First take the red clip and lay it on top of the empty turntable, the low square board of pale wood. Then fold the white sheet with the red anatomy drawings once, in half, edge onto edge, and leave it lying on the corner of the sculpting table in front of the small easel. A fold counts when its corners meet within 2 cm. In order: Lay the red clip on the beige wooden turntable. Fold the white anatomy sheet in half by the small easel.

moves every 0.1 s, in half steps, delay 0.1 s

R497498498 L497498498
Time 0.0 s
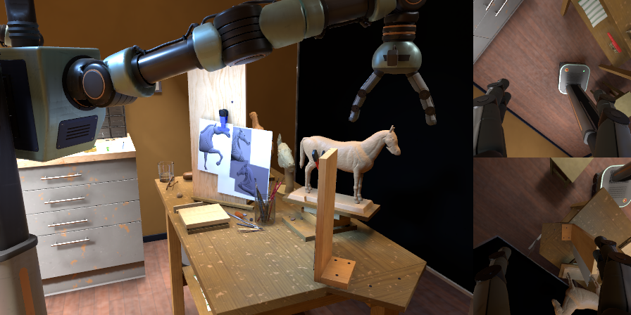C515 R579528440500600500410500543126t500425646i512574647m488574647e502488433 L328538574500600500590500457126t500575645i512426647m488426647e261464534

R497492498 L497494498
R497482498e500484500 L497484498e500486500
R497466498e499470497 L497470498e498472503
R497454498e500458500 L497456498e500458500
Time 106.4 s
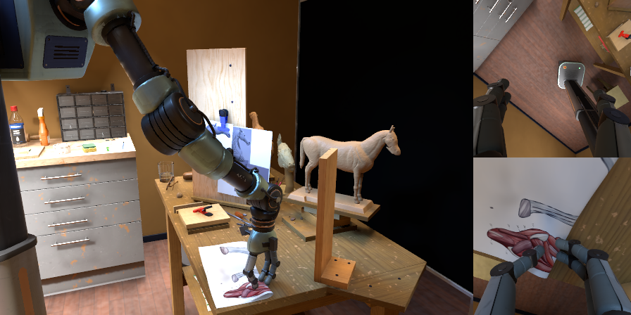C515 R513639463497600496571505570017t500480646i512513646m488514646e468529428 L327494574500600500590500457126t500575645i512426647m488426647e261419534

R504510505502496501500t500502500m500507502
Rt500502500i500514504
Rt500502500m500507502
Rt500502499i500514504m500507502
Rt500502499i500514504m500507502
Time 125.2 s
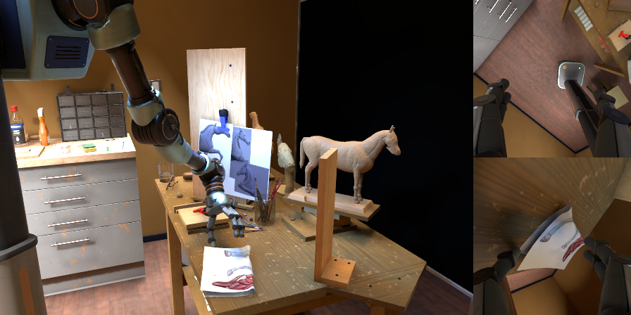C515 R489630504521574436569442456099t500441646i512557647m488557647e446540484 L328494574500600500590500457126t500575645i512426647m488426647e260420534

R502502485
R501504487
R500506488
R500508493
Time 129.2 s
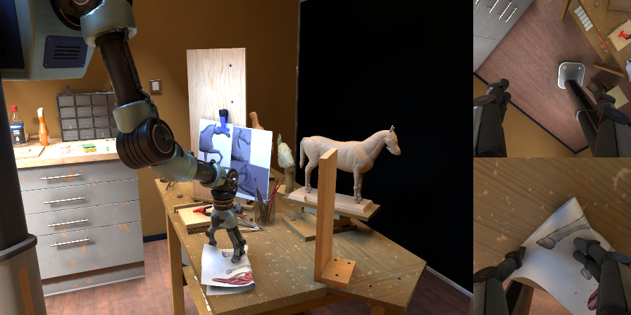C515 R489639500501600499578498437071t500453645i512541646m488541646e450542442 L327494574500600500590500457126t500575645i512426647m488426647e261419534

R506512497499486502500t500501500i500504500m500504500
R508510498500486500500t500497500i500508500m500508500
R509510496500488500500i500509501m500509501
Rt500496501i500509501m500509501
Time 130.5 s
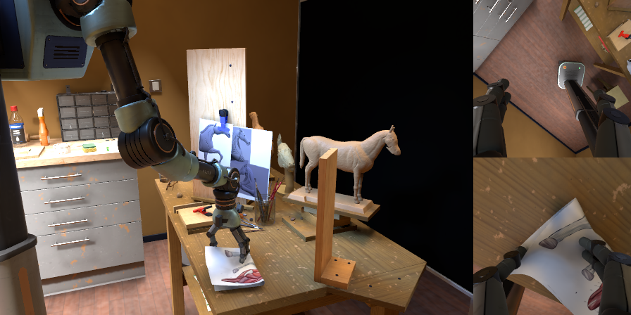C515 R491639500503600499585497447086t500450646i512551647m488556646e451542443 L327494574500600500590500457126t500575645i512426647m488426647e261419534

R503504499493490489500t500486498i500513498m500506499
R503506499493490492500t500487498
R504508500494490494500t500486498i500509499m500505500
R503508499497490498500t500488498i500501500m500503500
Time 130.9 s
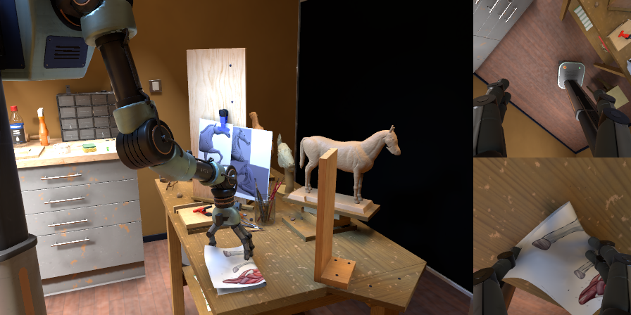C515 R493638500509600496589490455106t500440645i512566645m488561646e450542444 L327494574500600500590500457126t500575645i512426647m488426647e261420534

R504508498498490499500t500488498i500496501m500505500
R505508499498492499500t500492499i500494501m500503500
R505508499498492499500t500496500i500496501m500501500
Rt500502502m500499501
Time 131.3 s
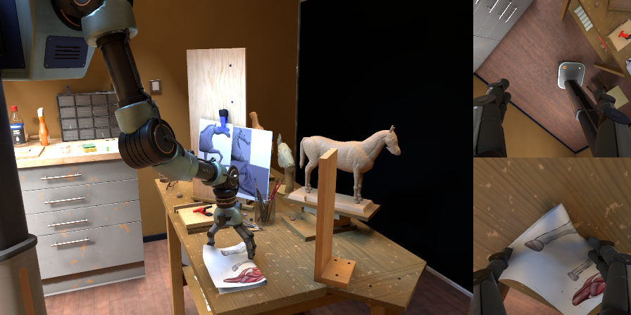C515 R494638501508600497591491460116t500430643i512562646m488565646e451542444 L327494574500600500590500457126t500575645i512426647m488426647e261420534

Rt500511503i500495501m500494501
R500506496t500518503i500491501m500489502
Rt500524503i500487502m500484502
Rt500523503i500489501m500486502
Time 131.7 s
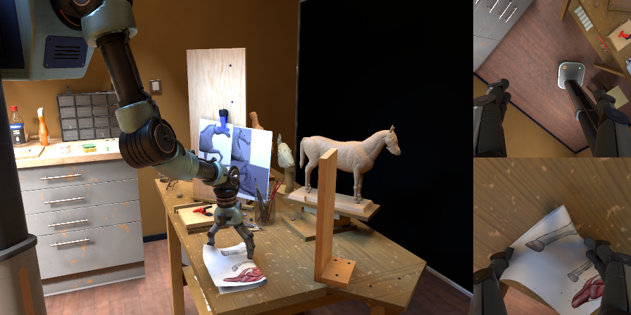C515 R493638501508600497592492462101t500437645i512555647m488557647e451542444 L327494574500600500590500457126t500575645i512426647m488426647e261419534

Rt500517502i500493501m500492501
R504510493498500496500t500510501i500496500m500499500
Rt500506500i500497500m500502499
Rt500505500i500498500
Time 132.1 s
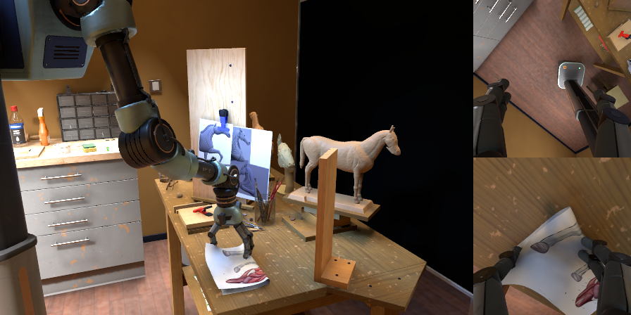C515 R493638501508600498592492462090t500444646i512553647m488550648e451542444 L327494574500600500590500457126t500575645i512426647m488426647e261419534

Ri500497500
hold
Rt500504500m500501499
Ri500498499
Ri500498500
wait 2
R501506494495500493500
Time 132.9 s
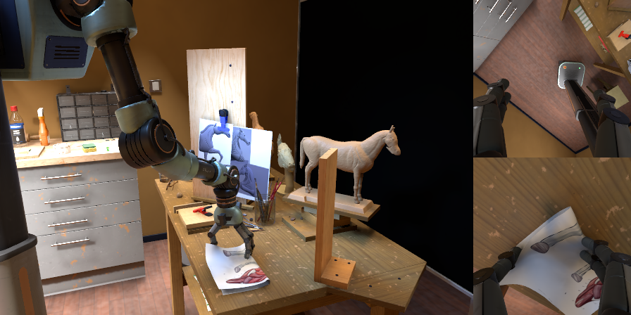C515 R494638501508600497592492462092t500443645i512553647m488552647e451542444 L327494574500600500590500457126t500575645i512426647m488426647e261419534

R499504495492500486500t500506501i500497500m500498500
R495502497491500483500t500511501i500495500m500494500
R493504496491500483500t500519500i500489500m500488500
R496506495494498487500t500529498i500481499m500480499
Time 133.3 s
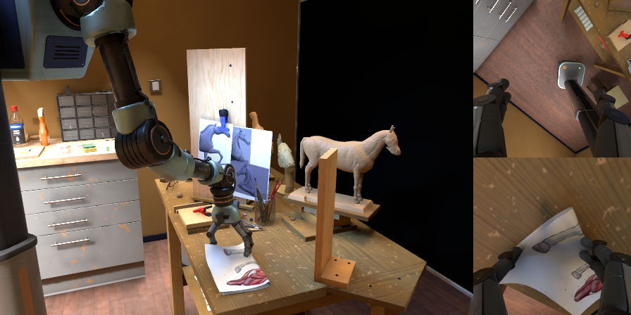C515 R493637502515599494591484462086t500446645i512550647m488549646e447543445 L327494574500600500590500457126t500575645i512426647m488426647e261419534

R498508496496496491500t500532496i500478498m500478498
R497506501497494494500t500523496i500482498m500482498
R496502502499494495500t500483502i500510501m500512501
Rt500476504
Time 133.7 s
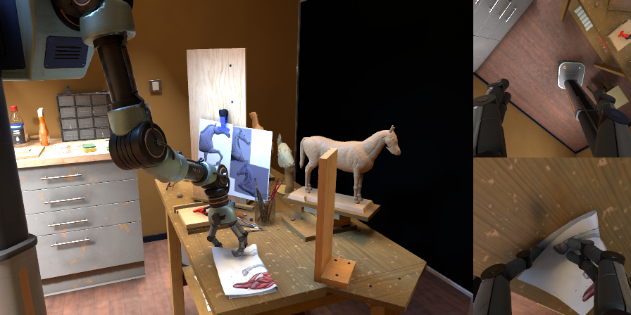C515 R492638502520598493591479465033t500478642i512529645m488527645e445544445 L328494574500600500590500457126t500575645i512426647m488426647e261419534

Rt500478503
R499502497t500481502m500506500
R499504497t500483501
Rt500483500
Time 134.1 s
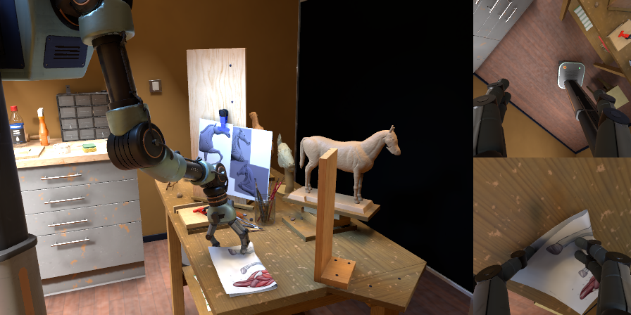C515 R492637502521597493592478467066t500461645i512544647m488544647e444544445 L327494574500600500590500457126t500575645i512426647m488426647e261420534

Rt500485500
Rt500486500
Rt500487500
hold
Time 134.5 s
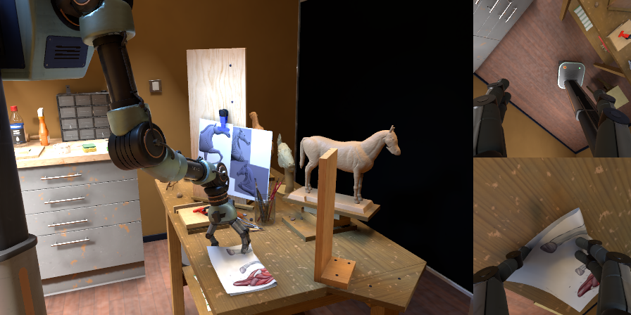C515 R493636502521598493592478467073t500454645i512544647m488544647e445544445 L327494574500600500590500457126t500575645i512426647m488426647e260420534

L501498498
Rt500492500i500498500m500498500
R492514498498496496500t500500501
R487520499496488495500t500502501i500495500m500496500
R487520499496484495500t500502501m500496500
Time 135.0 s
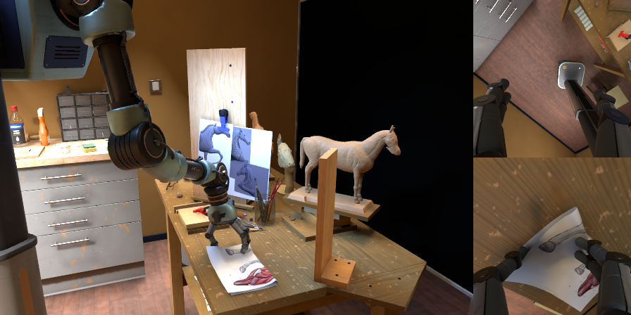C515 R492637503521597494592478469069t500456645i512543647m488543647e444544445 L327494573500600500590500457126t500575645i512426647m488426647e261419534

R492520498496482495500t500501501i500498500m500498500
R495520497496482495500t500509499i500491499m500491499
R496520495496480495500t500515498i500485498m500485498
R499518495499482495500t500517497i500483497m500483497
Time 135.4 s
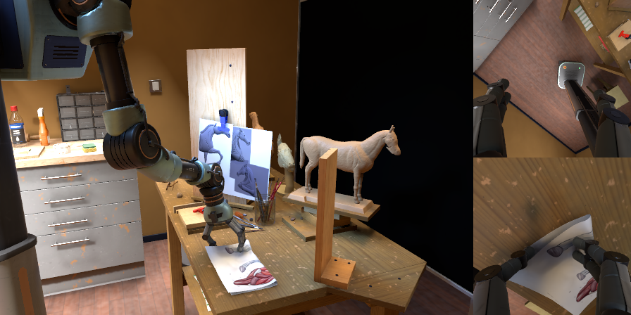C515 R489637505523597496595477481051t500467643i512536646m488536646e441544446 L327494574500600500590500457126t500575645i512426647m488426647e261419534

R501514494499484495500i500488498m500487498
R501510498499488497500t500503500i500495499m500495499
R501506498498492499500t500492503i500504501m500505501
Rt500484505i500510502m500511502
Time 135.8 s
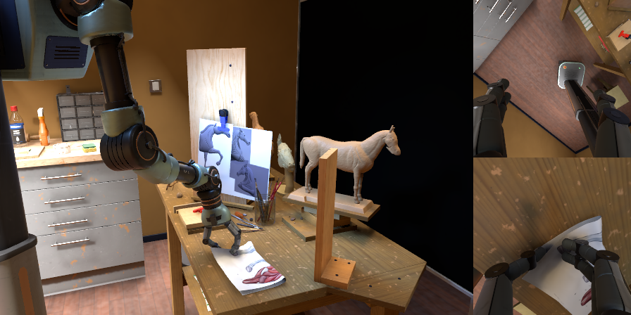C515 R489639505524597498597475491023t500482640i512523644m488522644e440544445 L327494574500600500590500457126t500575645i512426647m488426647e261419534

Rt500483505i500510502m500510502
Rt500480505
Rt500478505m500503501
Rt500476505
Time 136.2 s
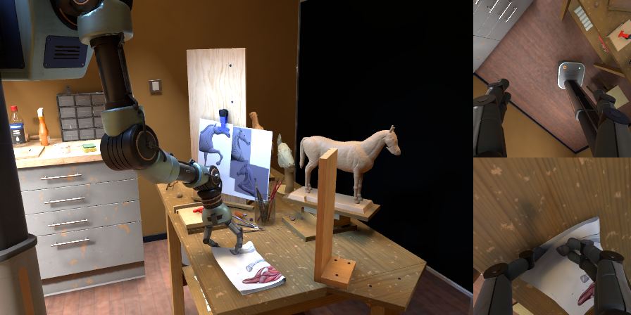C515 R490638505525597498596475492037t500478642i512532646m488532646e441544445 L327494574500600500590500457126t500575645i512426647m488426647e261419534

Rt500475504
Rt500473504
Rt500472504
Rt500471504
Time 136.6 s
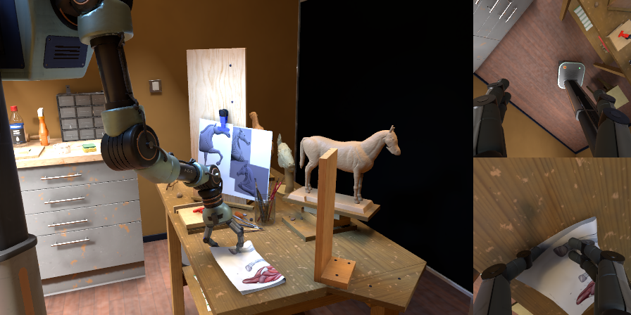C515 R490638505525597498596475493042t500474643i512533646m488534647e441544445 L327494573500600500590500457126t500575645i512426647m488426647e261419534

Rt500470503
Rt500469502
Rt500469501
Rt500468501
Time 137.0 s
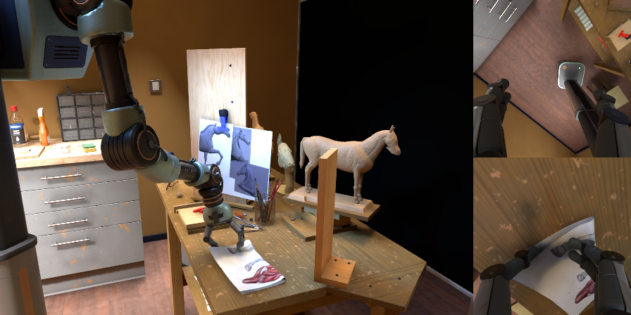C515 R491637505525597498596475493048t500468644i512533646m488534647e441544445 L327494573500600500590500457126t500575645i512426647m488426647e261419534

hold
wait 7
R494514494t500472501
R498508496
R498506496t500475501
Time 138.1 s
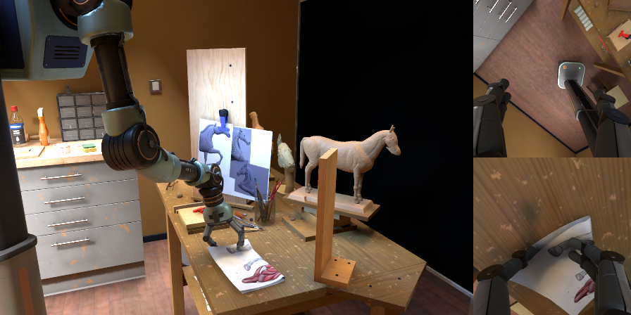C515 R491637505525597498597475493053t500463645i512533646m488534647e442544445 L327494573500600500590500457126t500575645i512426647m488426647e261419534

R496504495500500500500t500480501
R495506497500488500500t500486500
R496508500498478499500t500492500
R496508500498474499500t500497500
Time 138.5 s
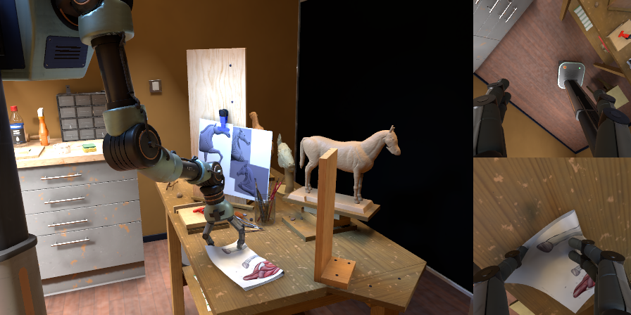C515 R491636506524597500597476498065t500451647i512533646m488534647e442544444 L327494574500600500590500457126t500575645i512426647m488426647e261419534

R497508498498474499500t500501500
Rt500503500
R501508491499494497500t500505500
Rt500507500
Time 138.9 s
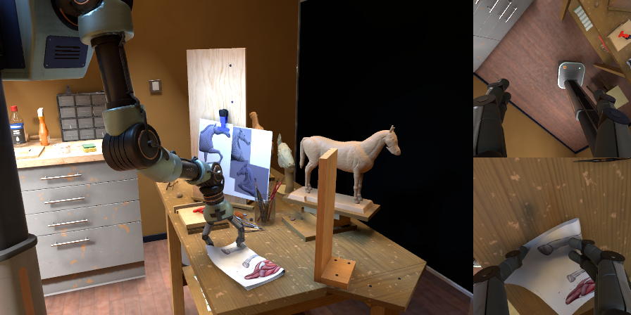C515 R490636507523597503597477511063t500453646i512533646m488534647e442544443 L327494574500600500590500457126t500575645i512426647m488426647e261419534

R502506492t500508500
Rt500509500
Rt500508500
Rt500507499
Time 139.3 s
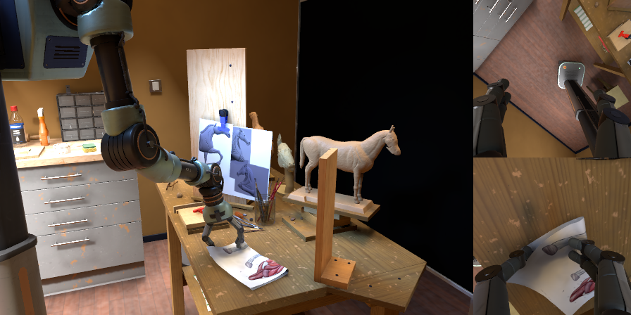C515 R490636506524597503596476512055t500462646i512533646m488534647e442544443 L327494574500600500590500457126t500575645i512426647m488426647e261419534

Rt500505499
hold
hold
hold
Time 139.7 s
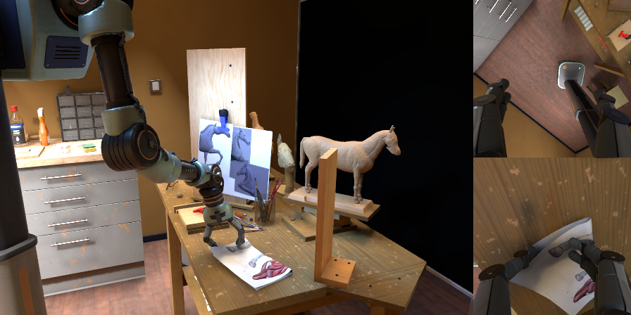C515 R490637506524597503596475512049t500467645i512533646m488534647e442544443 L328494574500600500590500457126t500575645i512426647m488426647e261419534

hold
Rt500499500
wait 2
Rt500498501
hold
R501494498
R499490497t500498500
R501490498
R501496498500498500500
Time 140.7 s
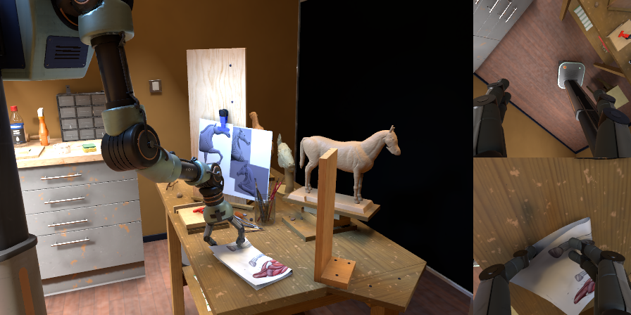C515 R490636506524597503596476512051t500465646i512533646m488534647e442544442 L328494574500600500590500457126t500575645i512426647m488426647e261419534

R500500500500490500500
R498502503500478500500
R498502503500472500500
R498502503500472500500
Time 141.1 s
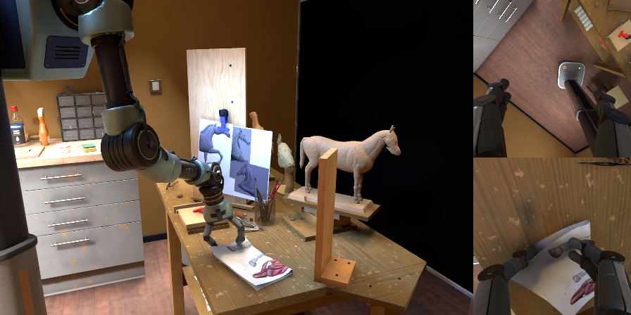C515 R490636507524597505594476522051t500465646i512533646m488534647e442544442 L328494574500600500590500457126t500575645i512426647m488426647e261419534

R499502502500482500500
hold
hold
hold
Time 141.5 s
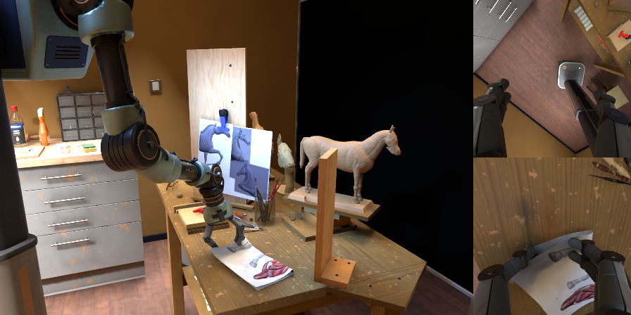C515 R490636508523597507592476532051t500465646i512533646m488534647e442544442 L328494574500600500590500457126t500575645i512426647m488426647e261419534

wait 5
R501498498486506496500
R501498498473512491500
R503498499469514489500
R502502497469514489500
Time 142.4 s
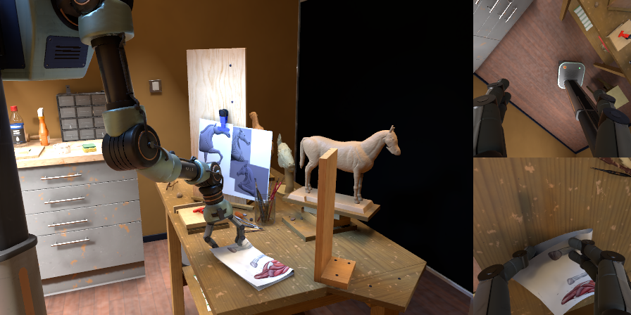C515 R491636507527596494592476530051t500465646i512533646m488534647e440545450 L328494573500600500590500457126t500575645i512426647m488426647e261419534

R502504497481508493500
R499506497
R500508496
R501510494506498501500
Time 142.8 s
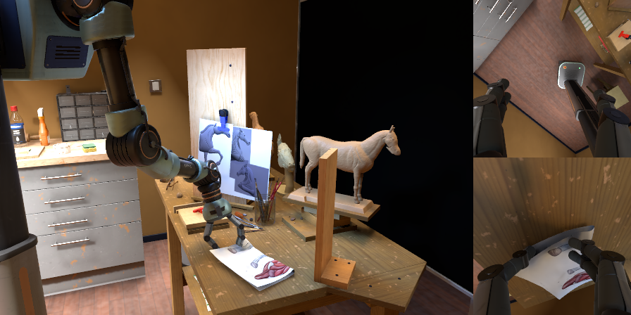C515 R491637507530594481593476528051t500466645i512533646m488534647e440546456 L327494574500600500590500457126t500575645i512426647m488426647e261420534

R504510493517496507500
R504510493525494512500
R506510494529494514500
R506508494529494514500
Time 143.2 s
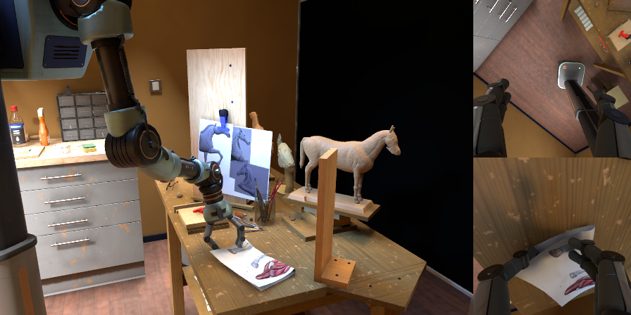C515 R491637506524597494594479528049t500467645i512533646m488534647e443544447 L327494574500600500590500457126t500575645i512426647m488426647e261419534

R505508496520496509500t500497502
R503506499t500497502
Rt500496502
hold
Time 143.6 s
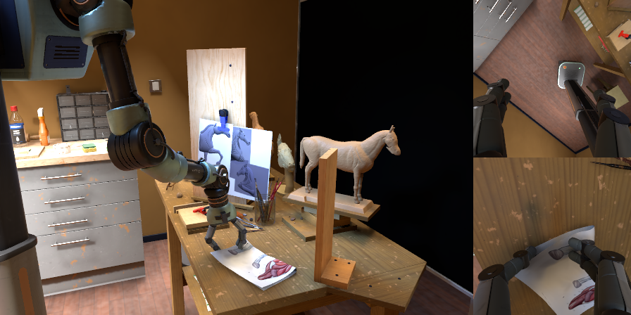C515 R491637506517598505594482528049t500467645i512533646m488534647e445543443 L327494573500600500590500457126t500575645i512426647m488426647e261419534

R500508500501500498500
R503510499498500508500t500496501
R504514500496500519500
R506514501494500522500t500495501
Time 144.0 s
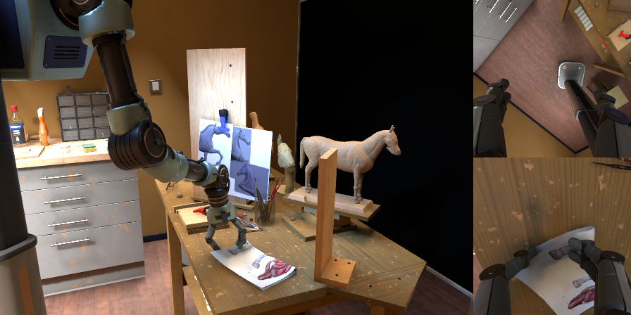C515 R491638506513599503595487529050t500467646i512533646m488534647e448543445 L327494573500600500590500457126t500575645i512426647m488426647e261419534

R504512500494500522500t500495501
R503508499494500522500t500495501
R501504498495502520500t500499500m500499500
R499504497496502514500t500506499i500498500m500497500
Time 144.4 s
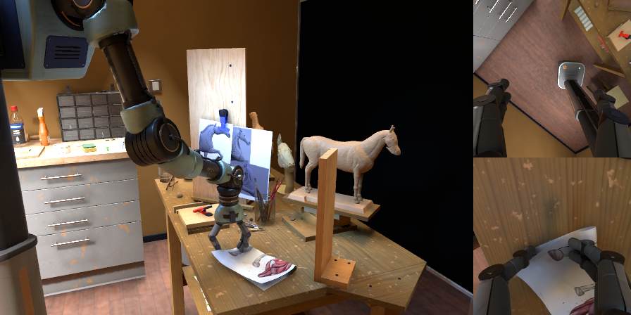C515 R492639507499600499596502529052t500464646i512532646m488533646e453542450 L328494574500600500590500457126t500575645i512426647m488426647e261419534

R501506498499500509500t500513497i500494499m500493499
R501506498t500520495i500488498m500486498
Rt500524492i500482496m500481496
R501504498t500517495i500486497m500484497
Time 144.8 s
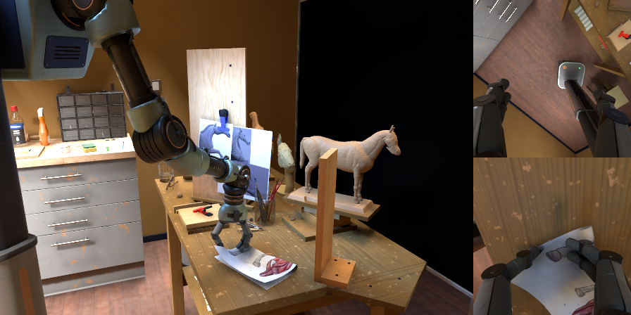C515 R493639507493600497596508529028t500479643i512523644m488526645e456542453 L327494574500600500590500457126t500575645i512426647m488426647e261419534

R503502499501500503500t500508498i500493499
R505500499t500498502i500500501m500499501
R503500499499500502500t500490505i500506503m500506503
R503500499498500503500t500486505i500510503m500509503
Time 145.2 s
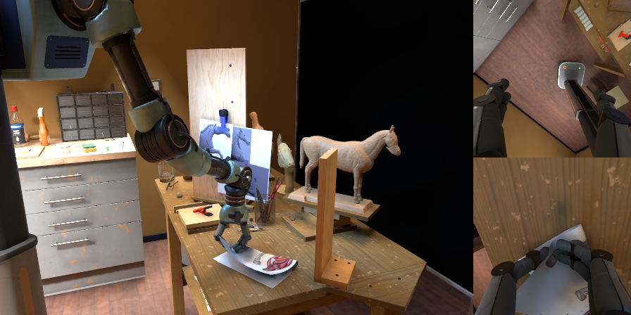C515 R494639507491600497595509529010t500488641i512515643m488515643e457541454 L328494574500600500590500457126t500575645i512426647m488426647e261419534

R504500500t500488504i500510504m500510504
Rt500491502i500510503m500510503
R501502498502500501500t500494501i500510503m500509503
Rt500498501i500510503m500509503
